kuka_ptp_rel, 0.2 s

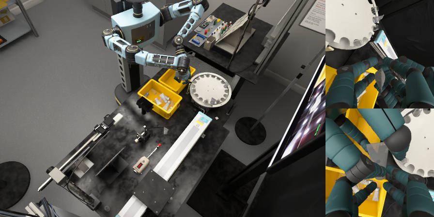R joints 104 3 -96 42 121 -94 10, 558 4 1017, -16 27 -95, 87 50 0, 21, tips 18 -19 131, 19 18 131, -19 14 130, -19 -13 130. L joints 132 31 -125 122 52 -51 -98, 546 46 1029, 79 -21 -57, 47 -38 80, 9, tips 19 13 130, 19 -12 129, -19 -17 131, -19 18 131. Torso joints 634. Base. Camera 1170 -691 2110, -40 35 -85, 60 80 5

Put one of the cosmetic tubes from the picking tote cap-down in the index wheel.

R: GRIP(17.7)
R: SET_thumb({thumb_x 0.0, thumb_y -1.7, thumb_z 0.1})
R: SET_index({index_x 0.0, index_y 3.9, index_z 0.7})
L: GRIP(6.1)
